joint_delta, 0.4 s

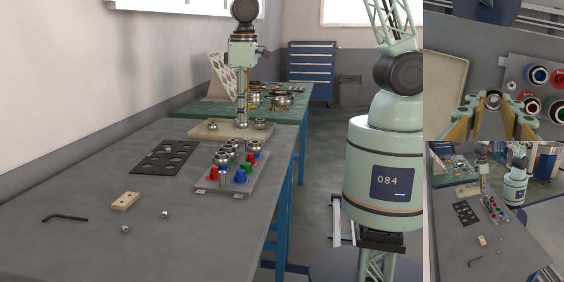R joints 72 19 133 -3 27 16, 182 -490 928, -2 -1 -100, 100 9 -2, 28. Torso joints 37. Base. Camera 1432 -188 1218, -91 -30 -29, -31 95 -1

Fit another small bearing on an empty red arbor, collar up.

R399499496532507571472 B500500500
